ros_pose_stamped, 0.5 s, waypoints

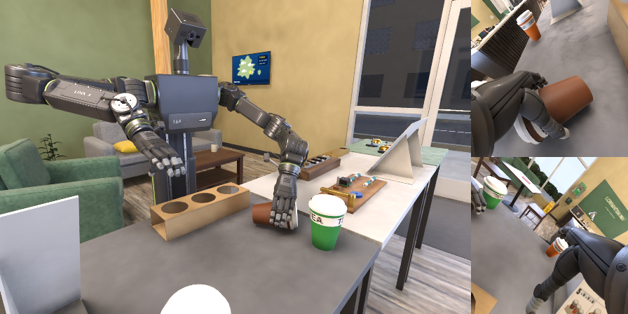R 531 -266 196, 26 4 -97, 95 17 26, 81, tips 13 -31 89, 18 110 90, 3 110 91, -11 111 88, -26 105 70. L 595 35 45, -16 -7 -99, -64 77 5, 81, tips 13 13 101, 17 -93 101, 3 -96 101, -11 -97 98, -24 -94 81. Base. Camera 1048 -441 387, -78 57 -26, 59 81 0
right_pose: {position: {x: 0.5314, y: -0.2658, z: 0.1965}, orientation: {x: 0.638, y: 0.759, z: 0.101, w: 0.085}}
right_gripper: {position: 0.0806}
right_thumb: {thumb_x: 0.0127, thumb_y: -0.0310, thumb_z: 0.0893}
right_index: {index_x: 0.0178, index_y: 0.1099, index_z: 0.0899}
right_middle: {middle_x: 0.0031, middle_y: 0.1103, middle_z: 0.0905}
right_ring: {ring_x: -0.0108, ring_y: 0.1111, ring_z: 0.0878}
right_little: {little_x: -0.0260, little_y: 0.1054, little_z: 0.0695}
left_pose: {position: {x: 0.5954, y: 0.0348, z: 0.0445}, orientation: {x: 0.341, y: -0.936, z: 0.004, w: 0.086}}
left_gripper: {position: 0.0806}
left_thumb: {thumb_x: 0.0128, thumb_y: 0.0126, thumb_z: 0.1013}
left_index: {index_x: 0.0173, index_y: -0.0933, index_z: 0.1009}
left_middle: {middle_x: 0.0031, middle_y: -0.0960, middle_z: 0.1015}
left_ring: {ring_x: -0.0107, ring_y: -0.0970, ring_z: 0.0985}
left_little: {little_x: -0.0236, little_y: -0.0941, little_z: 0.0813}
base: {forward: 0.0000, left: 0.0000, turn_left: 0.000}

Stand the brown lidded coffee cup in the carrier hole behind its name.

right_pose: {position: {x: 0.5314, y: -0.2659, z: 0.1965}, orientation: {x: 0.638, y: 0.759, z: 0.101, w: 0.085}}
right_thumb: {thumb_x: 0.0129, thumb_y: -0.0312, thumb_z: 0.0891}
right_index: {index_x: 0.0177, index_y: 0.1101, index_z: 0.0898}
right_middle: {middle_x: 0.0032, middle_y: 0.1103, middle_z: 0.0905}
right_ring: {ring_x: -0.0108, ring_y: 0.1108, ring_z: 0.0880}
right_little: {little_x: -0.0261, little_y: 0.1050, little_z: 0.0698}
left_pose: {position: {x: 0.5946, y: 0.0348, z: 0.0414}, orientation: {x: 0.342, y: -0.936, z: 0.004, w: 0.085}}
left_gripper: {position: 0.0792}
left_thumb: {thumb_x: 0.0128, thumb_y: 0.0041, thumb_z: 0.1047}
left_index: {index_x: 0.0176, index_y: -0.0844, index_z: 0.1052}
left_middle: {middle_x: 0.0031, middle_y: -0.0831, middle_z: 0.1052}
left_ring: {ring_x: -0.0107, ring_y: -0.0835, ring_z: 0.1019}
left_little: {little_x: -0.0237, little_y: -0.0896, little_z: 0.0849}
base: {forward: 0.0000, left: 0.0001, turn_left: 0.000}
